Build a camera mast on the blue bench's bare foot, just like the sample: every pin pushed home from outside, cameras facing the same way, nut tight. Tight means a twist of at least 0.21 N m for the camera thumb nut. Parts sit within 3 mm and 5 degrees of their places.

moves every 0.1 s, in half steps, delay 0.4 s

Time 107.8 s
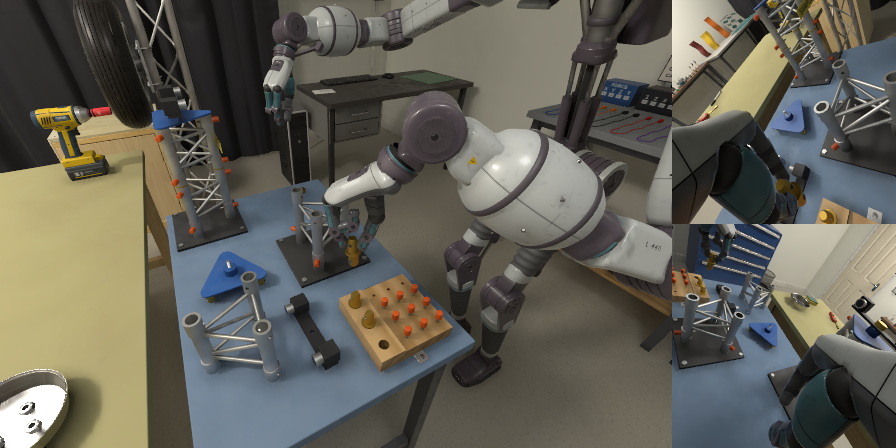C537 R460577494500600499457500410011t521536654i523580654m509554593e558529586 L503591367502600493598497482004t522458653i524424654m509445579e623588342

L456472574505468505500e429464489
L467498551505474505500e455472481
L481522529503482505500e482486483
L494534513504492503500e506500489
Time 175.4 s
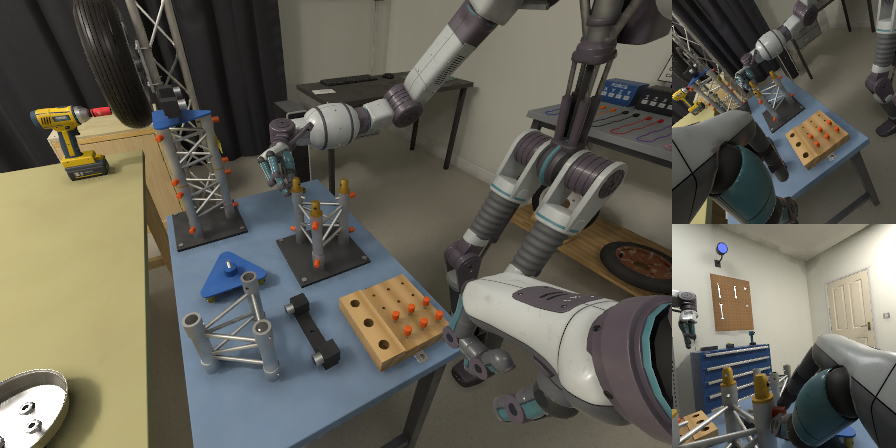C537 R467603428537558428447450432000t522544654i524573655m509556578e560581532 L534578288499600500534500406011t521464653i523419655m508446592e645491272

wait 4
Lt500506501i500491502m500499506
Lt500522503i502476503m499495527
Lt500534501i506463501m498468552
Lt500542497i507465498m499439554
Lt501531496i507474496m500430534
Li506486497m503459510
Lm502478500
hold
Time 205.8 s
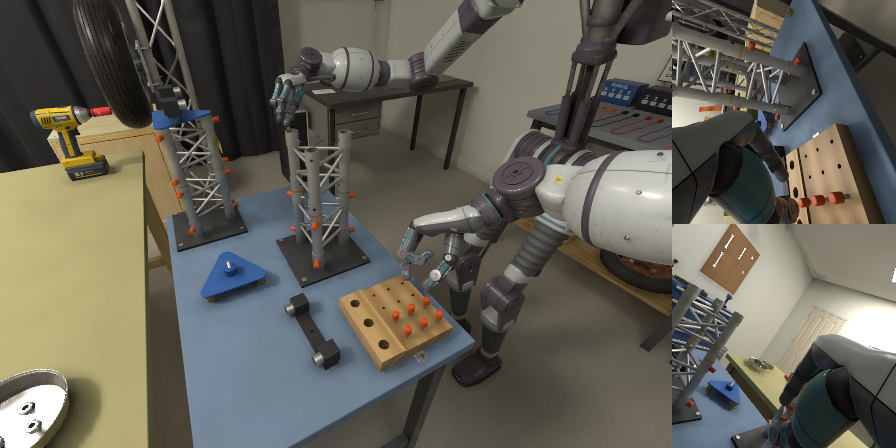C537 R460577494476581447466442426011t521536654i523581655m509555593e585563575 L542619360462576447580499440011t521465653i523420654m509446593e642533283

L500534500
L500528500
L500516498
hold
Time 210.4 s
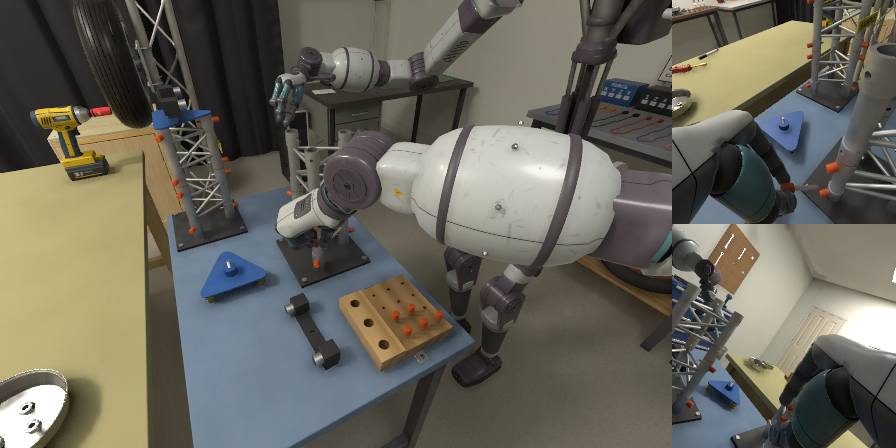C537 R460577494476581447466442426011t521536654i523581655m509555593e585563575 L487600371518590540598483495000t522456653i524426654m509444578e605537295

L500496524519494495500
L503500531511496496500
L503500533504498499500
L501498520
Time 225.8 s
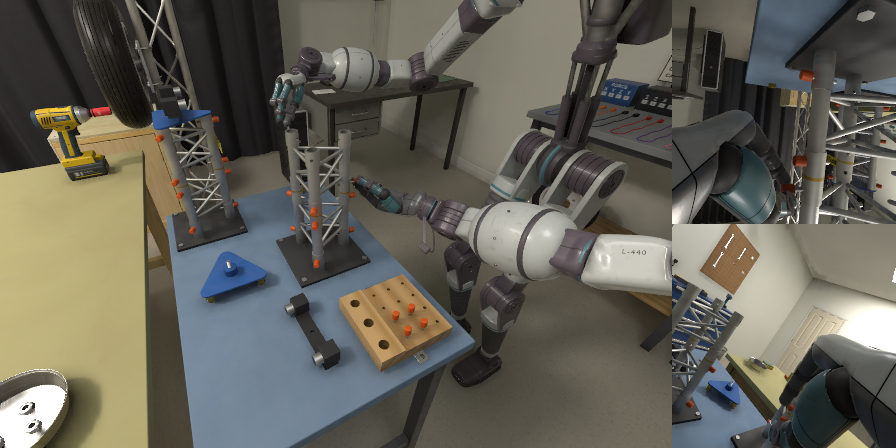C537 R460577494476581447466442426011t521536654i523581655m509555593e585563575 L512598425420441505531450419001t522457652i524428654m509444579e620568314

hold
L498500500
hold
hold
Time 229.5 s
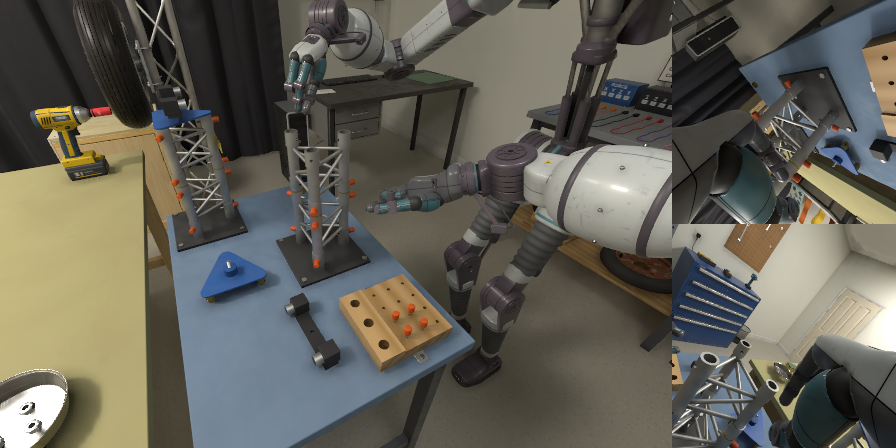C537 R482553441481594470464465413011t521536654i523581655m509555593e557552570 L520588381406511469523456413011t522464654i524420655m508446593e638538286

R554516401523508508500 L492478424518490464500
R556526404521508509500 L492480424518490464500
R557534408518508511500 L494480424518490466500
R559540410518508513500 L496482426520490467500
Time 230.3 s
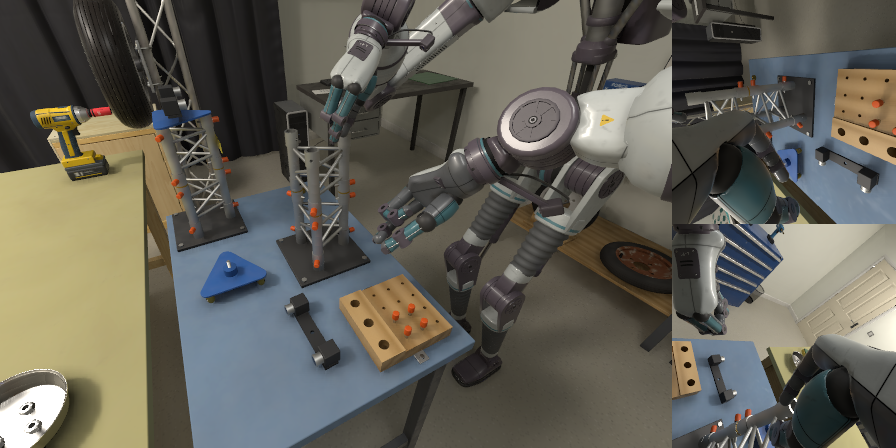C537 R503557400471596505456491411011t521536654i523581655m509555593e532564519 L518580347429561465518468407011t522464654i524420655m508446593e642502273

R555564424512506514500 L504490428519490469500
R554568426510504514500 L508492426521488469500
R552572429510502514500 L512494425521488469500
R551574433510502512500e531514432 L517498422519488469500
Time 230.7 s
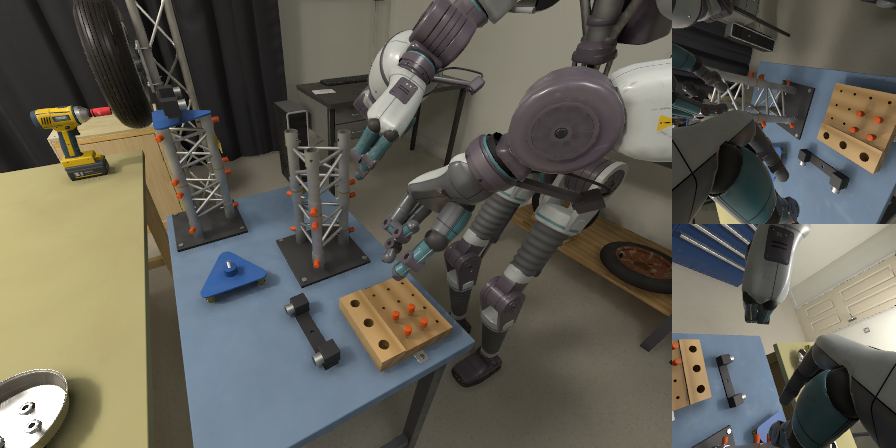C537 R515567382462591518451497413011t521536654i523581655m509555593e533570495 L519577331448581471518478404011t522464654i524420655m508446593e644493272

R549576435510504512500e533512434 L521502420519486469500
R547582437508502511500e538514439 L526506415519486471500
R546588441506500511500e541518448 L532510412518488475500
R543592448504502511500e542518454 L531508422513490480500
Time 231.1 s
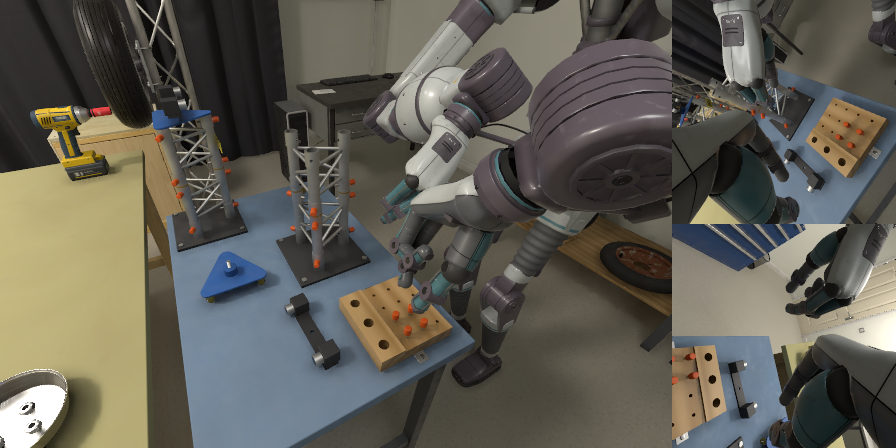C537 R527584365453583529447499415011t521536654i523581655m509555593e541576474 L523576314473595484523490403011t522464654i524420655m508446593e644491272

R536594455505502509500 L526508437508492485500
R526592466505500507500 L519506456504494488500
R520592479503500507500 L515506472
R509578491501498504500e523510494 L506502487500500498500
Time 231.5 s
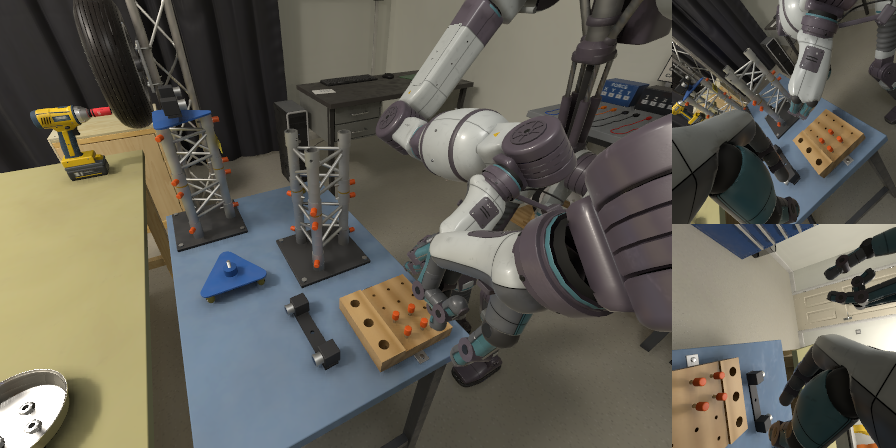C537 R537602351446576536445500417011t521536654i523581655m509555593e550579460 L530577297493600497531499405011t522464654i524420655m508446593e645491272

R502562498500498502500e512506502 L501500496500500498500
R498550502e509506506 L498500500
R502542502
R500520500 L500500500
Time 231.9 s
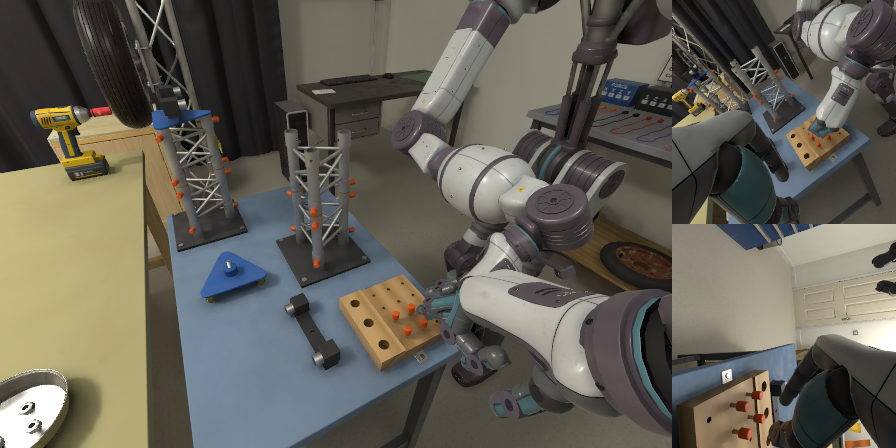C537 R542619345442572540443500418011t521536654i523581655m509555593e557581455 L534578289499600500534501406011t522464654i524420655m508446593e645492272

hold
hold
hold
R498502502t500503500i501496500
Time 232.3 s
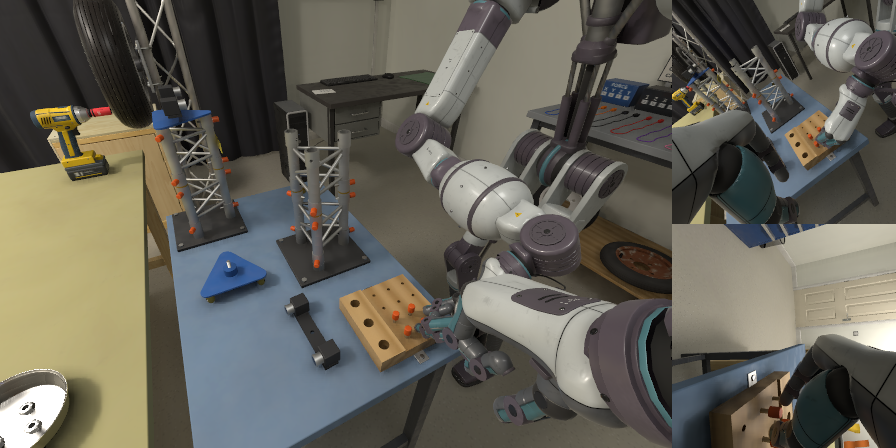C537 R542630345441571539444499417011t521536654i523581655m509555593e560583455 L534578288500600500534500406011t522464654i524420655m508446593e645492272

R495504503502500498500t500506500i501493500
Rt500506500i501493500
Rt500506500i501493500
Rt500506500i501493500
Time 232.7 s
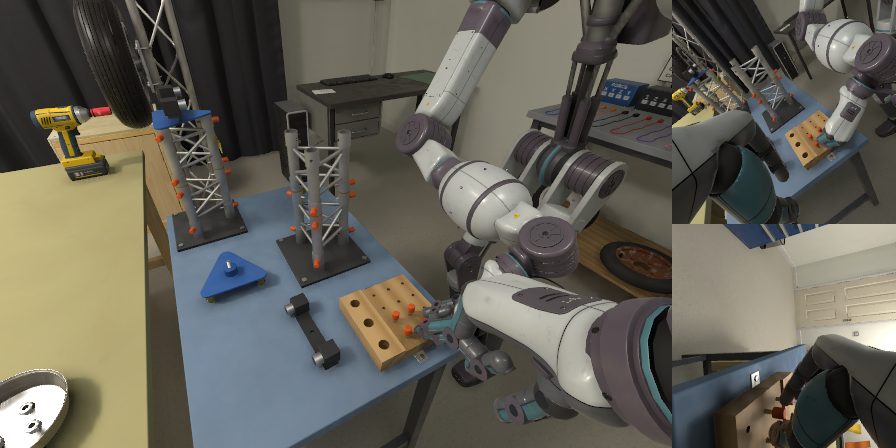C537 R542631345442571539444499417011t521536654i523581655m509555593e560583456 L534578288500600500534500406011t522464654i524420655m508446593e645492272

Rt500503500i500497500
Rt500504498i500495498m500500499
Rt501507497i501492497m500500496
Rt501510496i502489496
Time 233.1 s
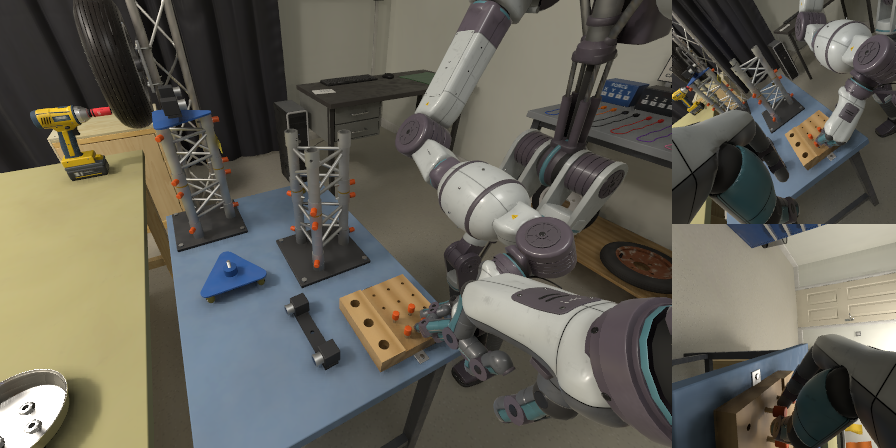C537 R542632345442571540444501417001t521542654i524573656m509555593e560583456 L534578288500600500534500406011t522464654i524420655m508446593e645492272

R500496500m500500496
R500476500m500500496
R500452500498500500500t501510498m500500496
R498438500496500499500m500500496
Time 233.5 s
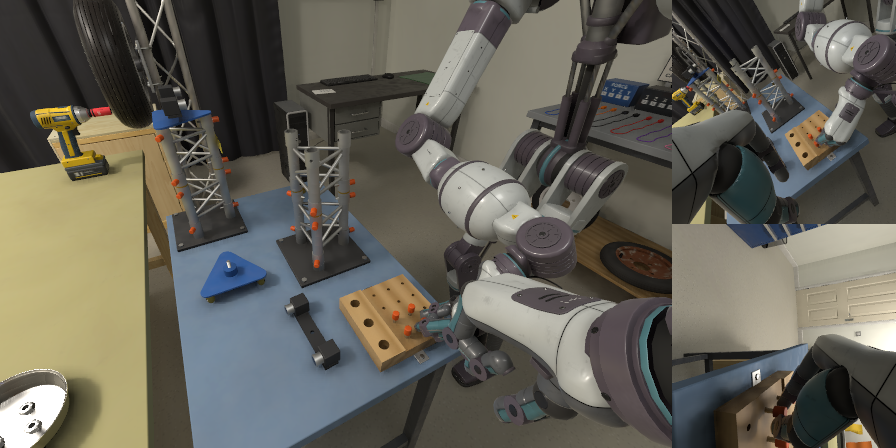C537 R542632345442571540444501417000t521543653i524572655m509555591e560583456 L534578288500600500534500406011t522464654i524420655m508446593e645492272

R494432501493500495500e477490504
R480418501488500488500m500500496e465486515
R462408500481498481500e461486526
R443406501477498478500m500500496e460484534
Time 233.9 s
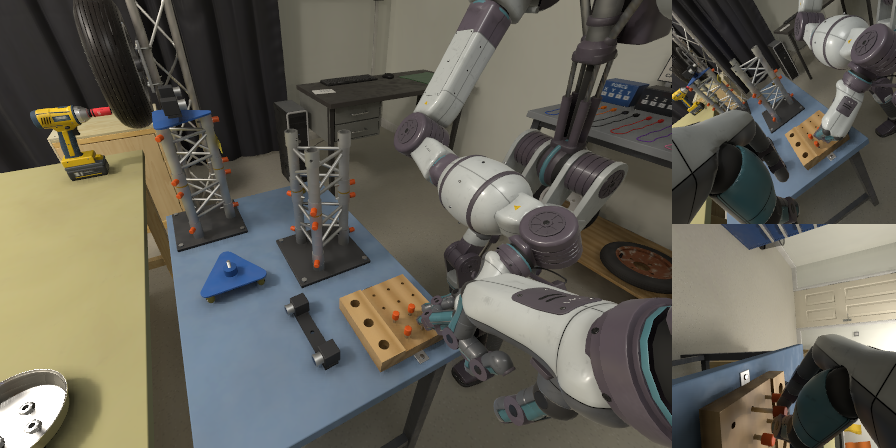C537 R542625345442572539444500417000t521543653i524571655m509555586e559582456 L534578288500600500534500406011t522464654i524420655m508446593e645492272

R432410505477498478500e460482536
R425414510477498478500m500501498e459482542
R421420516477496478500
R417426523475496478500
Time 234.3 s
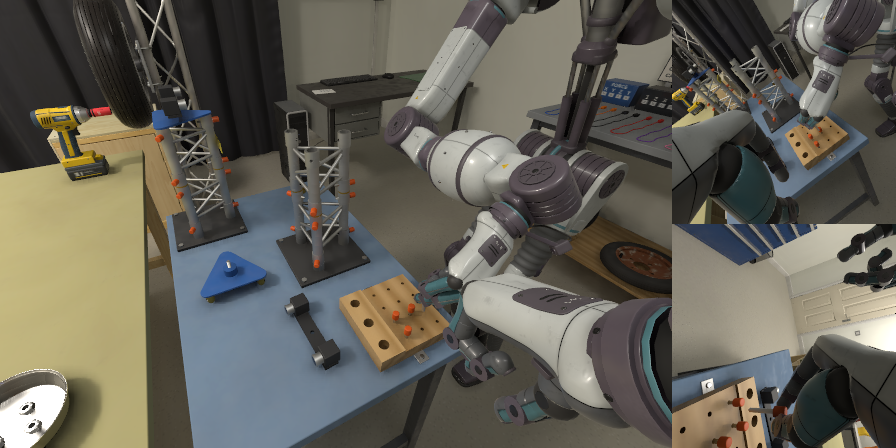C537 R536606344450582529445496416000t521544653i524571655m509555581e552580460 L534578288500600500534500406011t522464654i524420655m508446593e645492272

R416428529474496476500
R413434537474494475500
R412440545474494476500e469482570
R413446553474494475500e472482576
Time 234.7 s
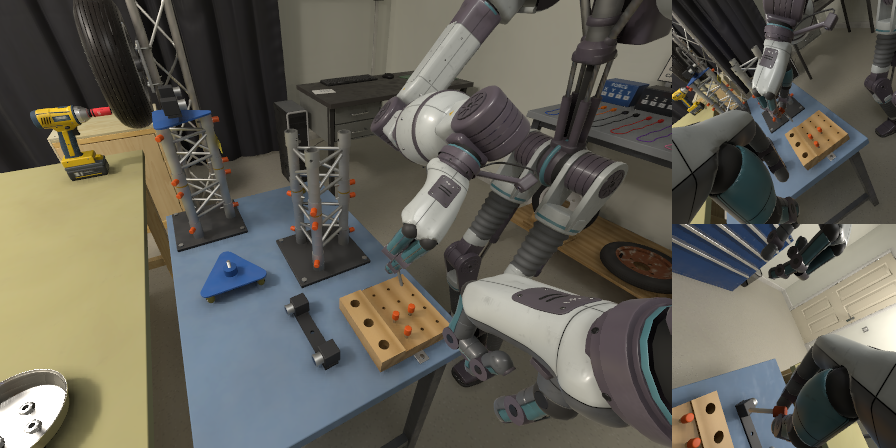C537 R521588346464592512446490416000t521544653i524571655m509556579e543576469 L534578288500600500534500406011t522464654i524420655m508446593e645492272

R412452557472494475500e477484577
R413462565472494475500
R416470572474494476500
R419476578473492477500
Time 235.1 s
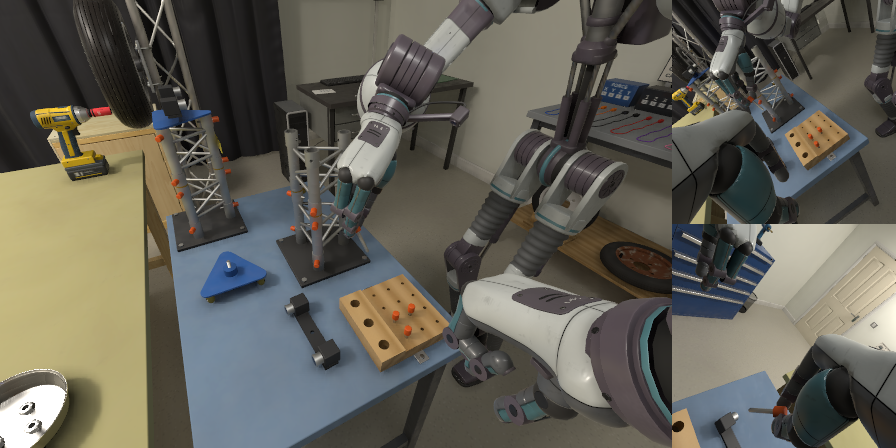C537 R503574354482598493448484416000t521544653i524571655m509556579e536572482 L534578288500600500534500406011t522464654i524420655m508446593e645492272

R422486585471492479500
R427498590473494479500
R431508592475494480500
R436516595477492482500
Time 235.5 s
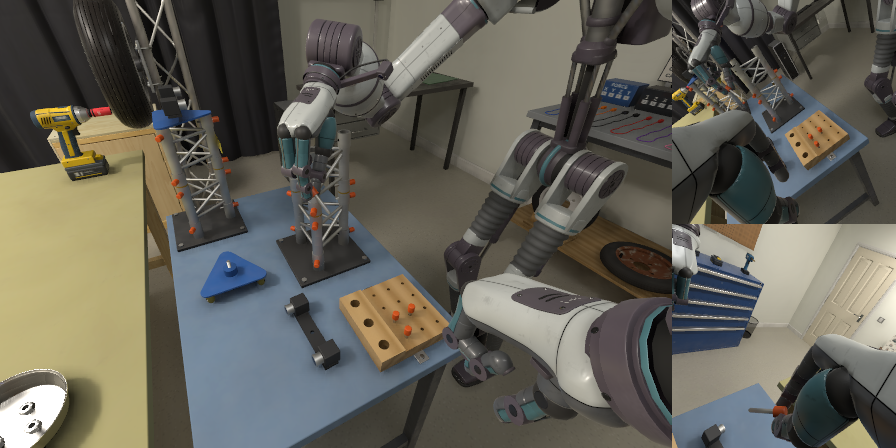C537 R486565367501596473448477418000t521544653i524571655m509556579e532569499 L534578288500600500534500406011t522464654i524420655m508446593e645492272

R442526596476492484500t503510497
R448534595478494484500
R454542596480496485500
R462550595482496487500
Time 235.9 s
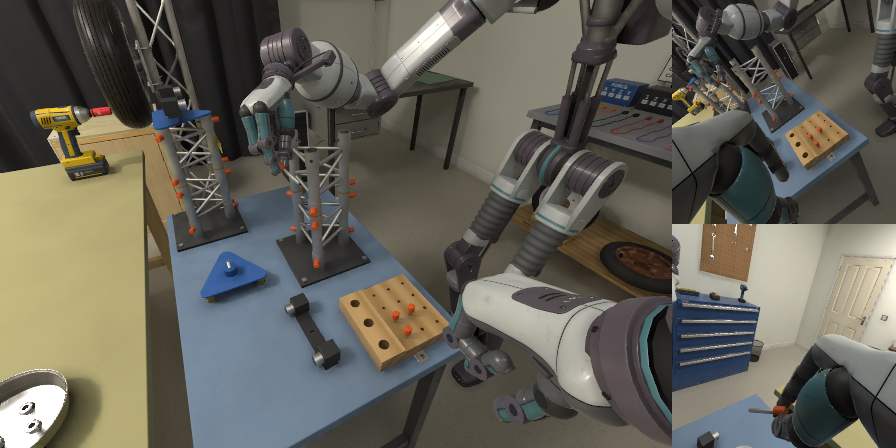C537 R471564386516588455449468420000t521544653i524571655m509556579e534567517 L534578288500600500534500406011t522464654i524420655m508446593e645492272

R467554594482496489500
R471560591483496491500
R478566586485496492500
R485570581487496492500
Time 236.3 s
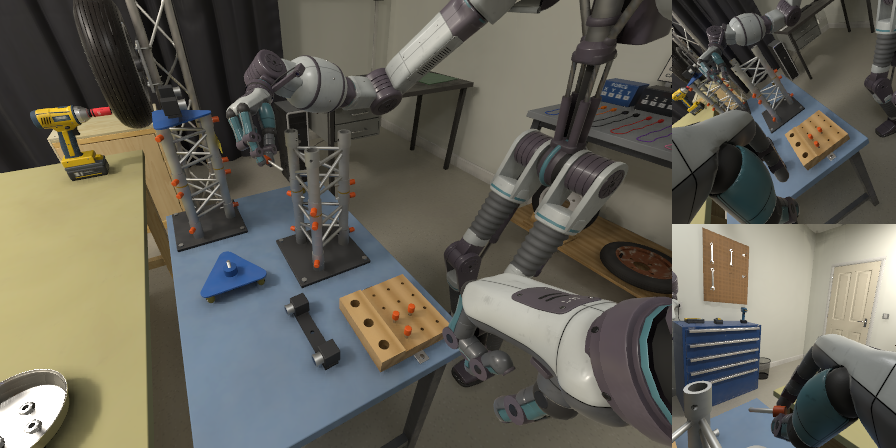C537 R460570407527577442448461424000t521544653i524571655m509556579e540568527 L534578288500600500534500406011t522464654i524420655m508446593e645492272

R492570574487496494500
R505564556487496494500
R515552533491498494500
R523530506496498497500
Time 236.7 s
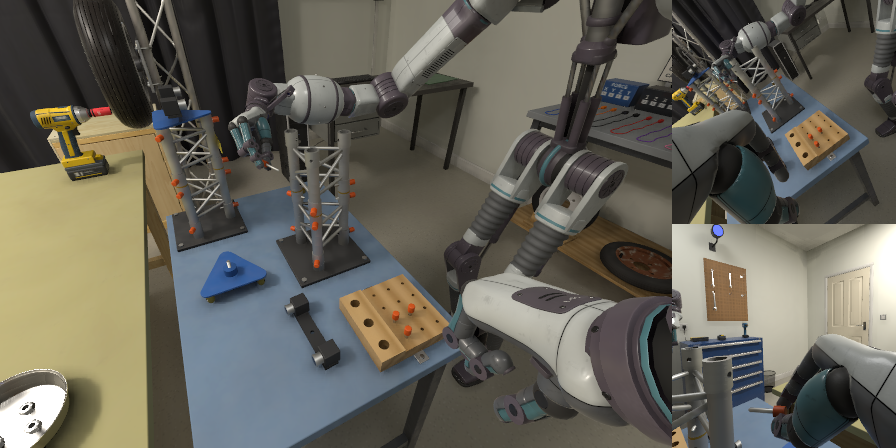C537 R454582426534566433448454428000t521544653i524571655m509556579e546572531 L534578288500600500534500406011t522464654i524420655m508446593e645492272

R527508486
R518500487
R507502495
R500500500500500498500
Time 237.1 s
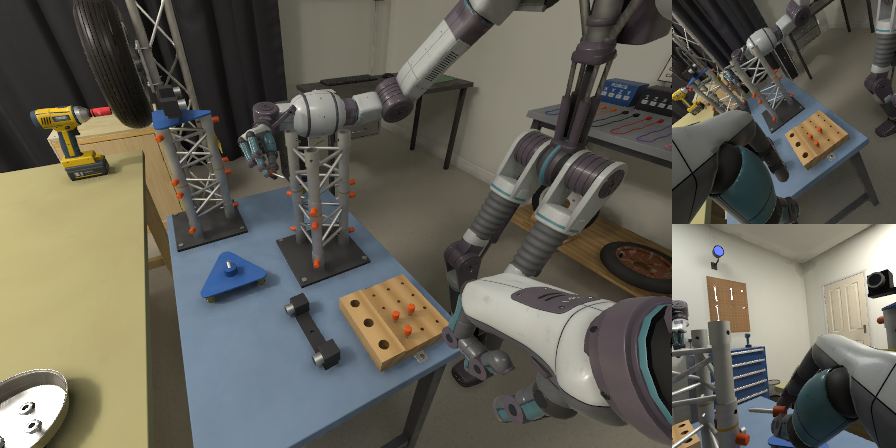C537 R455594437537559428447450432000t521544653i524571655m509556579e551576531 L534578288500600500534500406011t522464654i524420655m508446593e645492272

R500500500
hold
hold
R502498500
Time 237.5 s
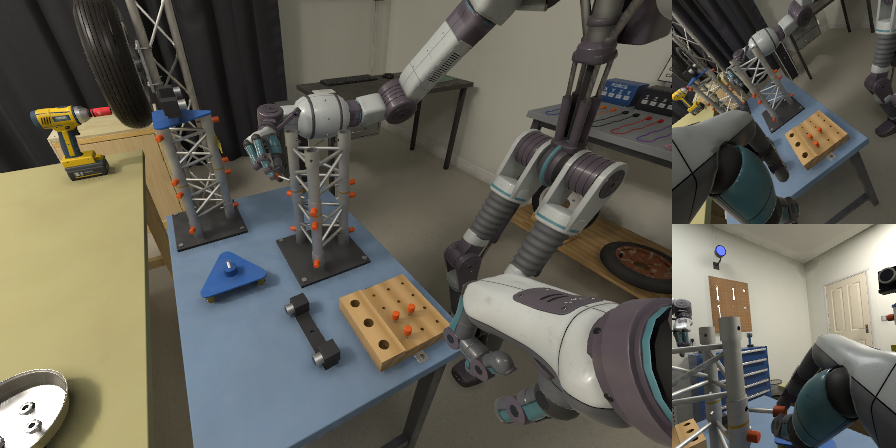C537 R458594434537559428447450431000t521544653i524571655m509556579e554578531 L534578288500600500534500406011t522464654i524420655m508446593e645492272

R504498503
R504500501
R503500496
R503502494
R503502494
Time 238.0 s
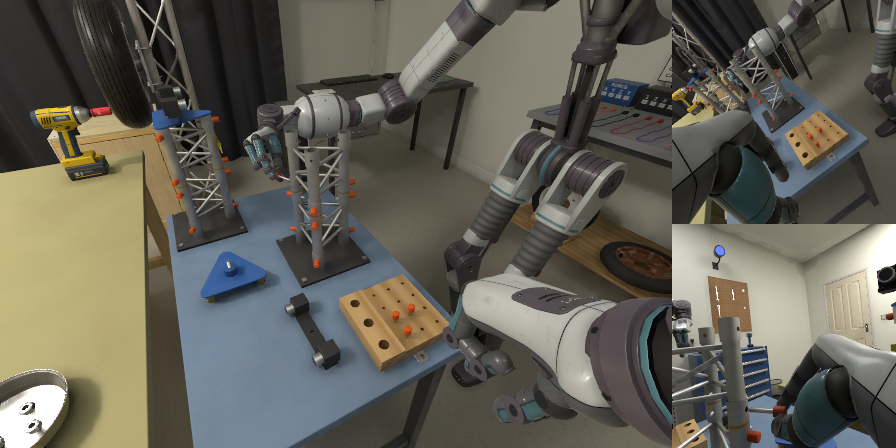C537 R458594434538559428447450431000t521544653i524571655m509556579e554578531 L534578288500600500534500406011t522464654i524420655m508446593e645492272

R505502495
R505500497
hold
hold
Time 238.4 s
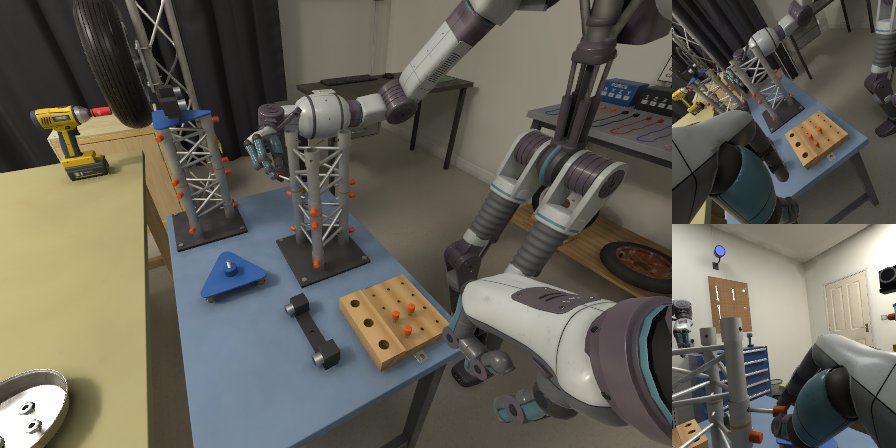C537 R459594434538559428447450431000t521544653i524571655m509556579e555578531 L534578288500600500534500406011t522464654i524420655m508446593e645492272

hold
hold
hold
hold
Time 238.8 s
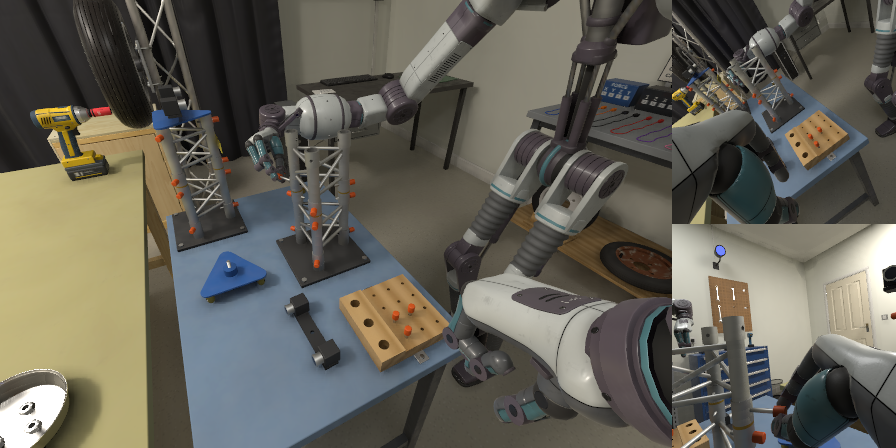C537 R460594433538559428447450431000t521544653i524571655m509556579e555578531 L534578288500600500534500406011t522464654i524420655m508446593e645492272

hold
hold
R511500494
R523500485500502500500
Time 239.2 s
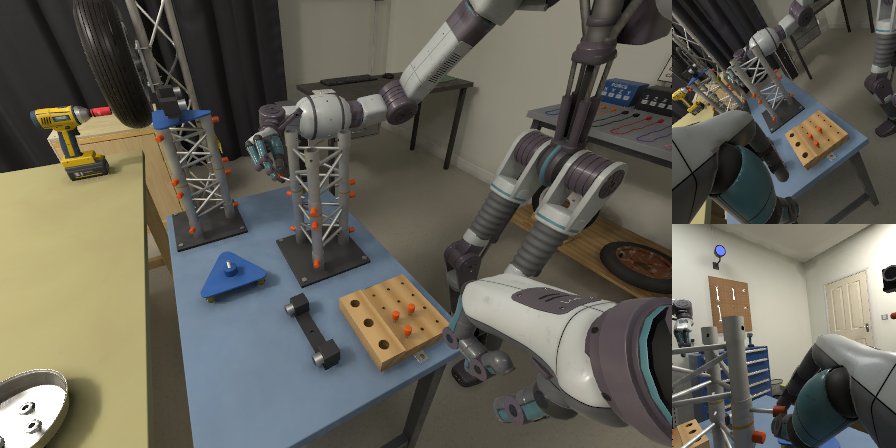C537 R460594433538559428447450431000t521544653i524571655m509556579e555578531 L534578288500600500534500406011t522464654i524420655m508446593e645492272

R529500480
R529498480
R525498484498500500500
R516500488
R507500495
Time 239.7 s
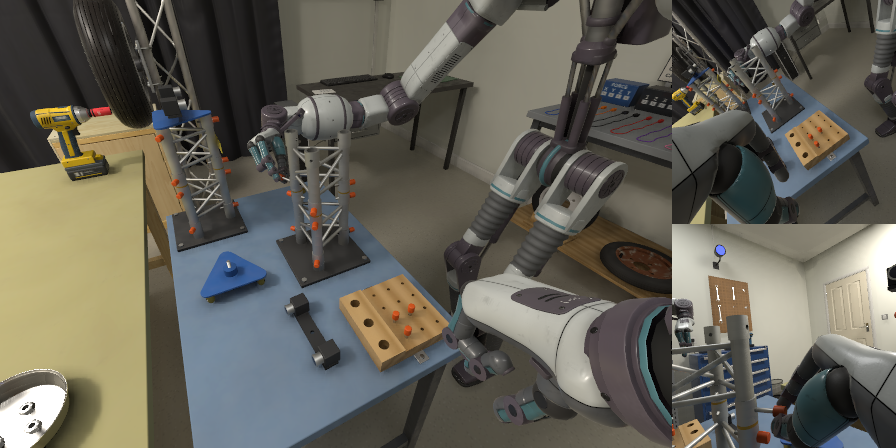C537 R462595432537559428446450432000t522544653i524571655m509556579e557579532 L534578288500600500534500406011t522464654i524420655m508446593e645492272

hold
R502500500
hold
hold
